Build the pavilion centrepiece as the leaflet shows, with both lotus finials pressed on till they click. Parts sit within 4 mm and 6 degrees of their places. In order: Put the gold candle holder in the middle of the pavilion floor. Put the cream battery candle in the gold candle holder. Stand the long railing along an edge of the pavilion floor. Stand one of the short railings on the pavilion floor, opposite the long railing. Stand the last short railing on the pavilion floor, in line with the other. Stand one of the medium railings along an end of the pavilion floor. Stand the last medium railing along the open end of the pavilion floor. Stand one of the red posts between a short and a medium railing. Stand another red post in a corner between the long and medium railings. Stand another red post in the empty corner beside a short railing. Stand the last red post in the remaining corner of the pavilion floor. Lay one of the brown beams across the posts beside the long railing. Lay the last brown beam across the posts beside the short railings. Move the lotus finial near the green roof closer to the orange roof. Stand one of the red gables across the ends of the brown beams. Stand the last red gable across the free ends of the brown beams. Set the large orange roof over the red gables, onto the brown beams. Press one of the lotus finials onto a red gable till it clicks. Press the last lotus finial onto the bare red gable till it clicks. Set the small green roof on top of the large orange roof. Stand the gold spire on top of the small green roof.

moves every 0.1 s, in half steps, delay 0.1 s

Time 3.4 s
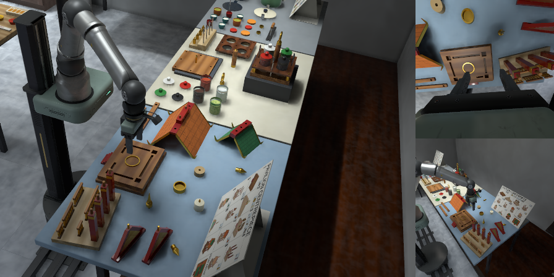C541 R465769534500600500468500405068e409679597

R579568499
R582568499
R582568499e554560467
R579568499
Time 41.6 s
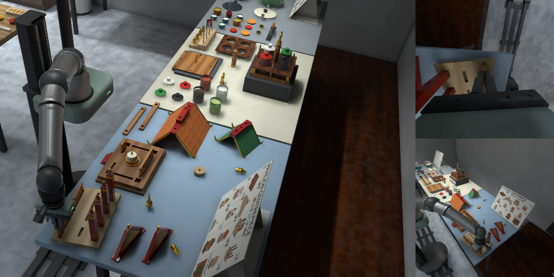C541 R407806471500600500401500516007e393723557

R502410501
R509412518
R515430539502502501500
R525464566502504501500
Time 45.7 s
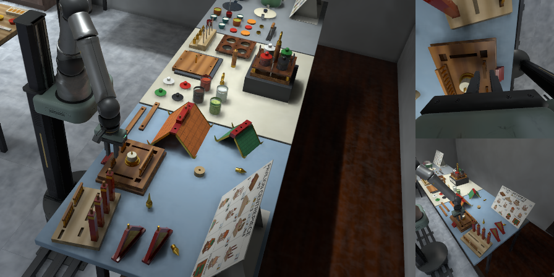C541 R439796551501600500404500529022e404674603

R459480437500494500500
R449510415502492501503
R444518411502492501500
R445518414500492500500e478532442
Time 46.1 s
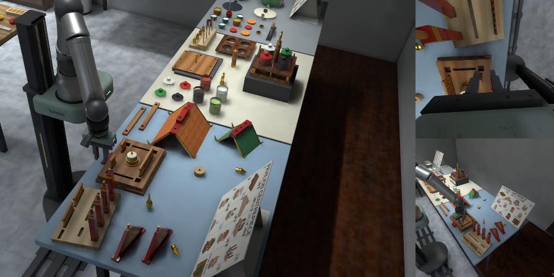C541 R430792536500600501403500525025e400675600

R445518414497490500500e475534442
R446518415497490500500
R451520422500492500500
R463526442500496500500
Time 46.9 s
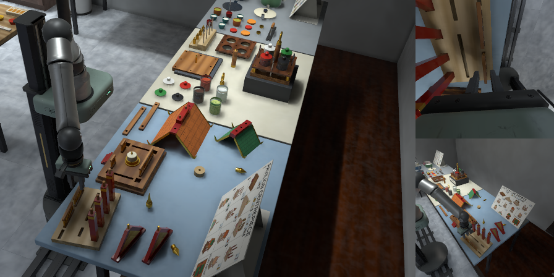C541 R414802511500600500401500516025e394688580

hold
R502516501
R502530501500502500500
R500534500
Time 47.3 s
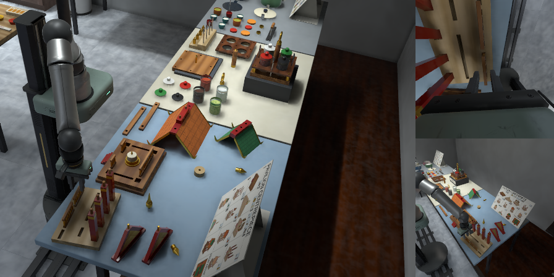C541 R414804511500600500401500516025e394689580

R500526500
R500516503
R502508501
R500504500
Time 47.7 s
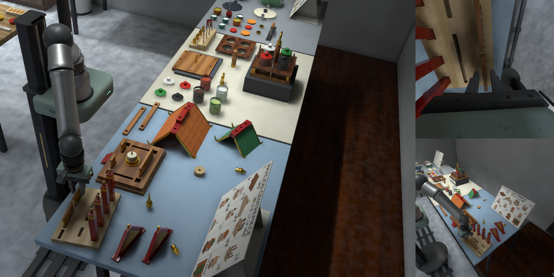C541 R414809511500600500401500517025e395691577

hold
hold
R500498500500500500475
hold
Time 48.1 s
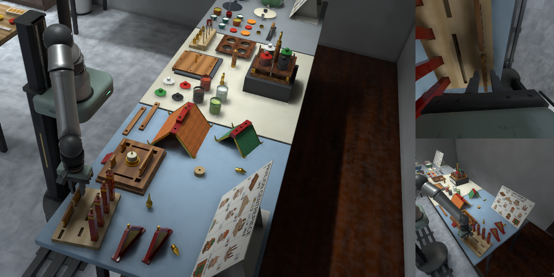C541 R414809511500600500401500517024e395691577

R500500500
hold
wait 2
R500478500
R502454501500498500500
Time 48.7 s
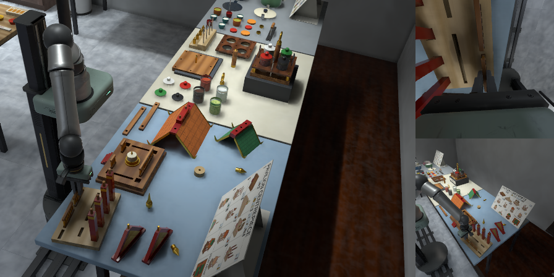C541 R414809511500600500401500517007e395691577

R510438513500492500500
R521436528502484501500
R532450543502474501500
R540470552500466500500
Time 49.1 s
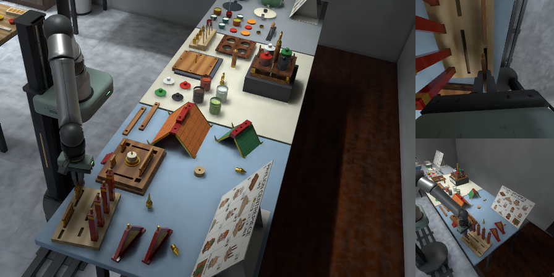C541 R416797514500600500401500510007e395685584

R543478557500464500500
R543478557500466500500e499474536
R543478557500466500500
R542480559501464498500
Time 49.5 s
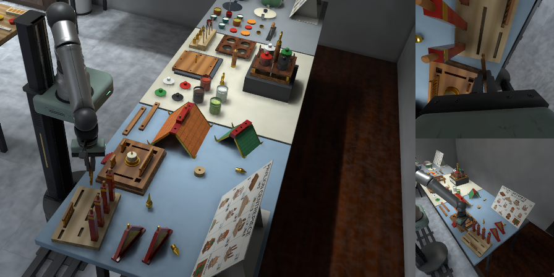C541 R425791526500600499401500484007e395678593

R545478559501464498500
R543478557502464501500
R540478558502464501500
R543478557500464500500
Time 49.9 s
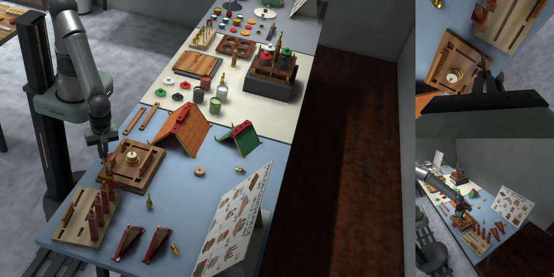C541 R434786539500600500409500458007e396674601

R543478557500466500500
R543480557500466500500
R545480559501464498500
R542482559500464500500
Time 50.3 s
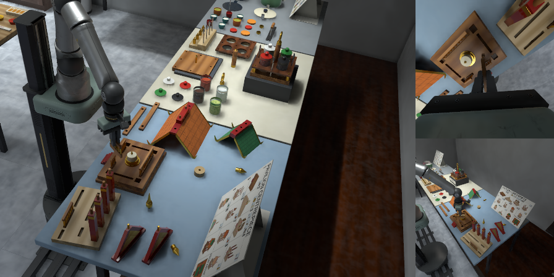C541 R444782552500600499424499435007e397670609

R543490557500464500500
R543498557502464501500
R542506556500466500500
R543514557501466498500
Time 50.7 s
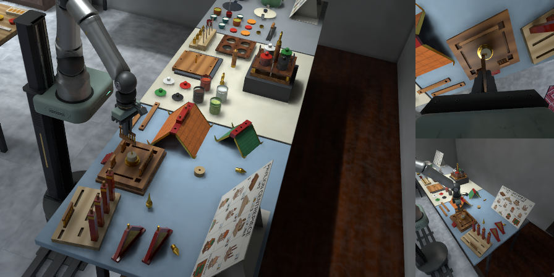C541 R453779565500600500445499417007e398668614

R542524556501466498500e512506492
R537536549500468500500
R523560532500480500500
R510576513
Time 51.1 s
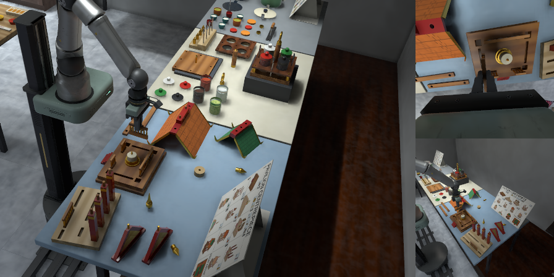C541 R462785577500600500468500405007e401669613

R502568501
R500544500
R500520500
R500506500
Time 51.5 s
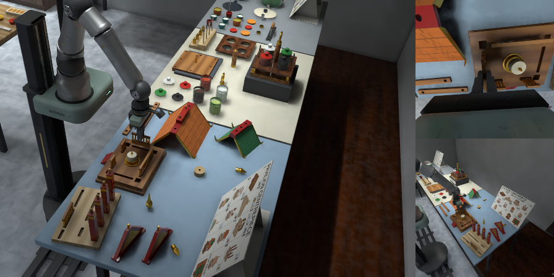C541 R463798579500600500471500404007e407674606

hold
hold
R498506499
R497514500
R499518502
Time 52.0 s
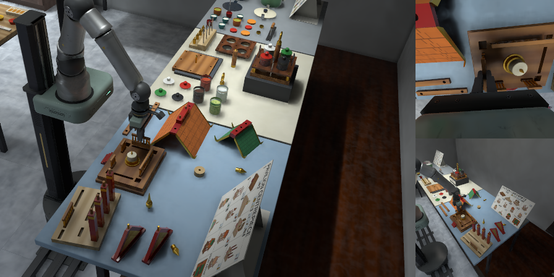C541 R463800579500600500470500404007e408674605

R500516500
R500516500
R500520500
hold
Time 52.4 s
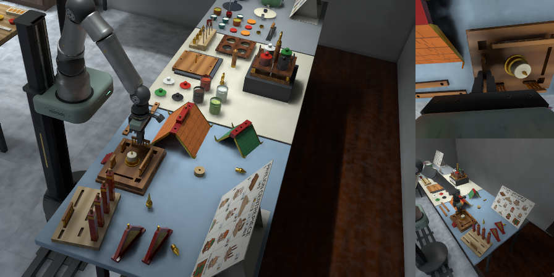C541 R463803579500600500470500404007e410676604

R500504500
hold
hold
R500502500500500500515
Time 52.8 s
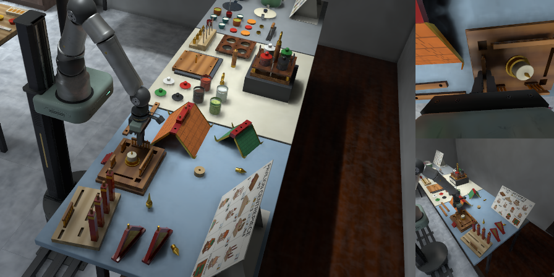C541 R463805579500600500470500404007e411676603

hold
hold
hold
R501486498
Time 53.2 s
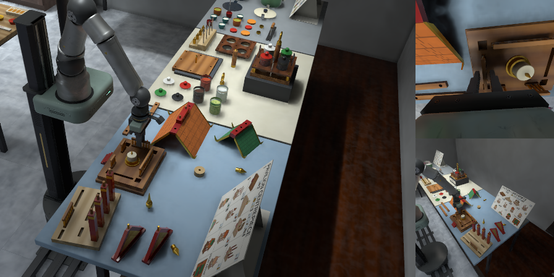C541 R463805579500600500470500404022e411676603

R501464498
R497442495500502500500
R490426487502506501500
R479438466502516501500
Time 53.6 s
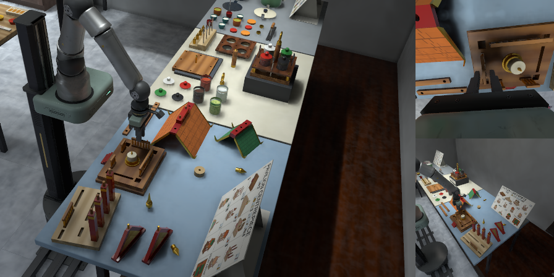C541 R462796578500600500469500405022e407673607

R465470439500526500500
R455496423500534500503
R454504419500536500500e483510467
R454504422500536500500
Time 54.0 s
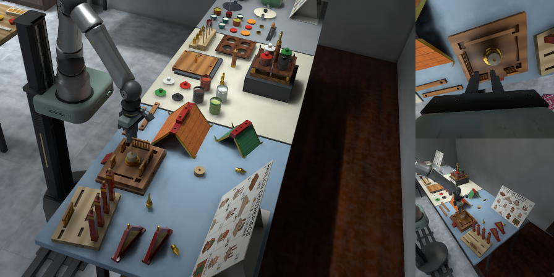C541 R455790564500600500450500413025e402671608

R452504420500536500500
R452504420500536500500
R452502420500536500500
R452502420499536502500
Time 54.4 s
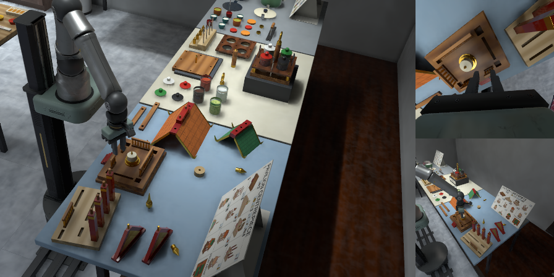C541 R444791547500600500428500430025e399674601

R452502420499536502500
R454504422500536500500
R452504420500536500500
R454502419500536500500
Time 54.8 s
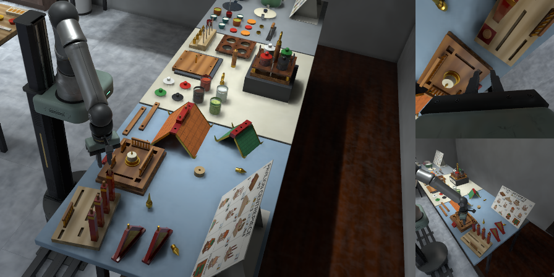C541 R434791529500600501412500453025e397678593

R452504420498536499500
R452508420497536500500e488532458
R455510420499536502500e489538454
R454512422500536500500
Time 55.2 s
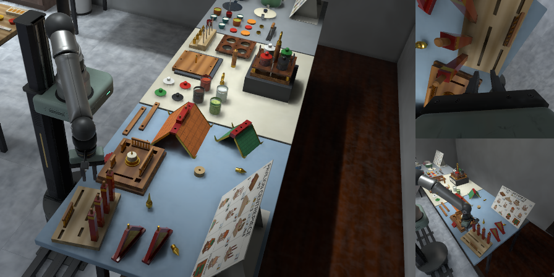C541 R424792511500600500402500479025e395685584

R454516422500536500500
R454520422500536500500
R457524424500534500500
R465528442497526500500
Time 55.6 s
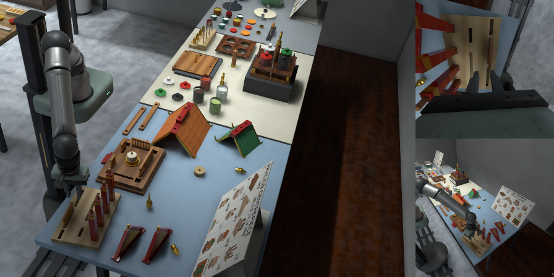C541 R414796494500600501400500506025e394695573

R482532469497514500500
R493526489
R498512496500502500500
R500502500
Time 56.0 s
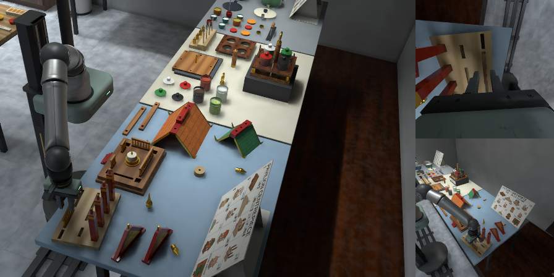C541 R410802488500600500401500516025e394703567

hold
hold
R500514500
R500530500
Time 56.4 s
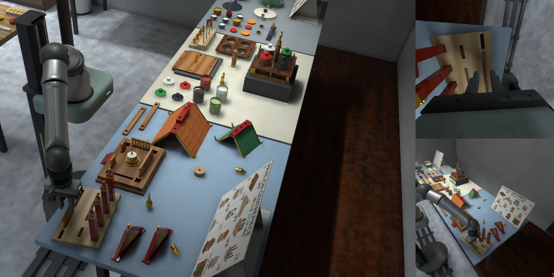C541 R410802488500600500401500516025e394703567

R502534501500498500500
R502526501
R500516500
R500508500
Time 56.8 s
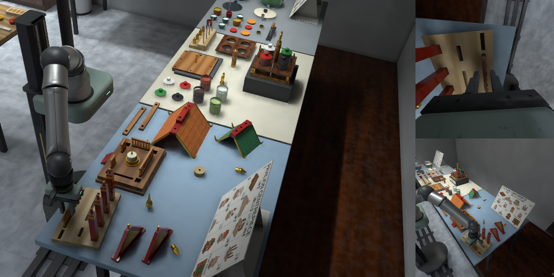C541 R410808488500600500401500515025e394706565

hold
hold
R500500500500500500475
hold
R500502500
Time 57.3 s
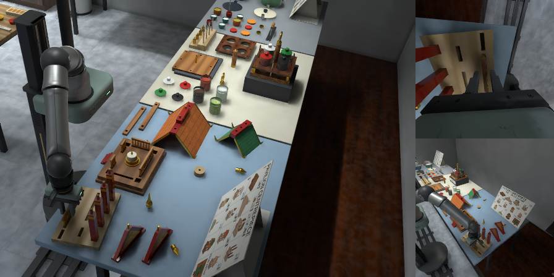C541 R410809488500600500401500515018e394706565

hold
hold
hold
R500478500
R502452501
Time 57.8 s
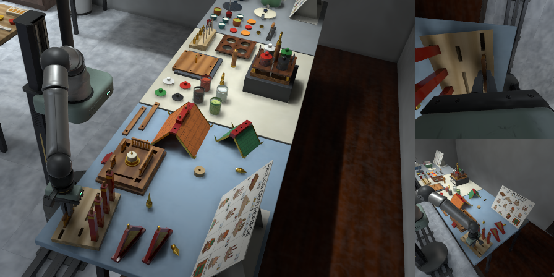C541 R410809488500600500401500515007e394707565

R509428511500490500500
R519418524500480500500
R528414535500472500500
R533418541500468500500e495448543
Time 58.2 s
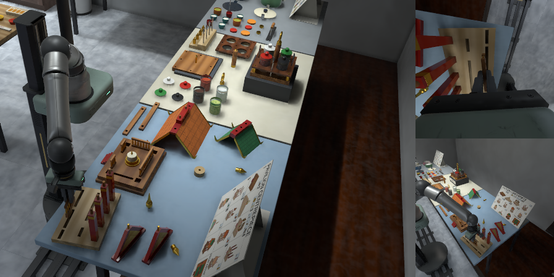C541 R413793491500600500400500505007e394699571

R535420543500466500500
R535418543502464501500
R535418543502464501500
R535420543500466500500
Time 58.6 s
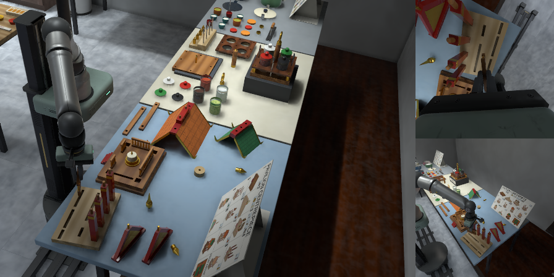C541 R421775501500600500402500479007e394687581

R535426543500466500500
R535436543503464500500
R535456543503464500500
R535478543500466500500
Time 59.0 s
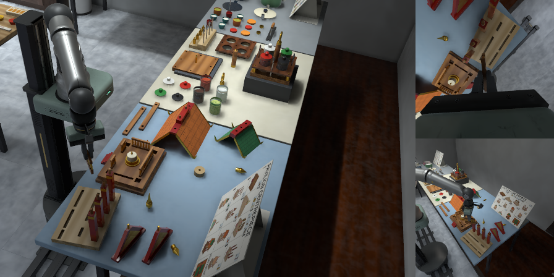C541 R428759510500600500412500453007e394680590

R535492543500466500500
R535498543500466500500
R533504541500466500500
R535508543500464500500
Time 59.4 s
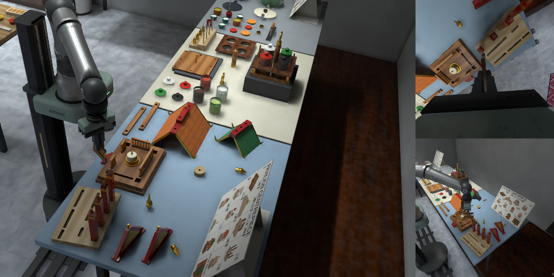C541 R436758520500600500427500432007e394676596

R535526543500466500500
R533546541501468498500
R530570536503470500500e502508488
R525590532500474500500
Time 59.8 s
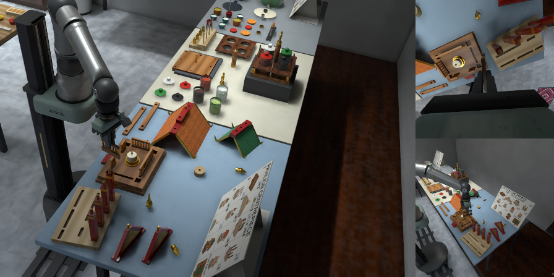C541 R443765529500600500447500415007e395674599

R522596529500476500500
R524594531500476500500
R524590528500478500500
R519584521500480500500
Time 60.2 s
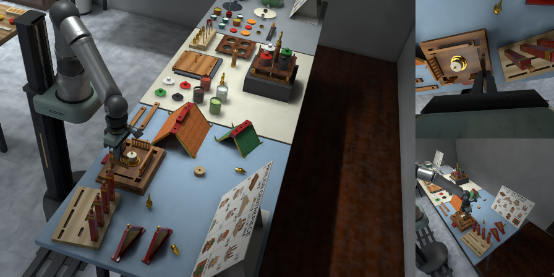C541 R448786536500600500463500407007e398678594

R512564513498488499500
R505542507498496499500
R500520503
hold
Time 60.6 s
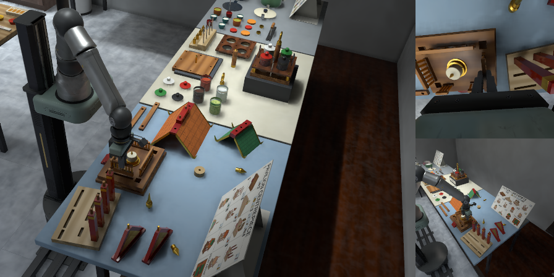C541 R450799538500600500471500404007e402682589

hold
hold
R500506500
R498514499502500501500
R497516500
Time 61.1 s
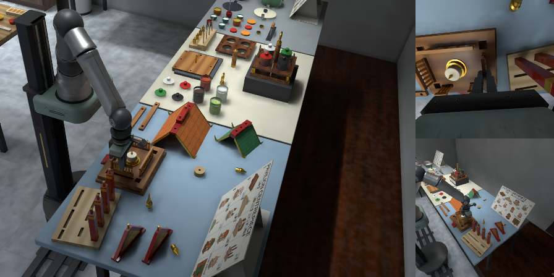C541 R450800538500600500471500404007e402683588

R500516500
R500518500
R500520500
hold
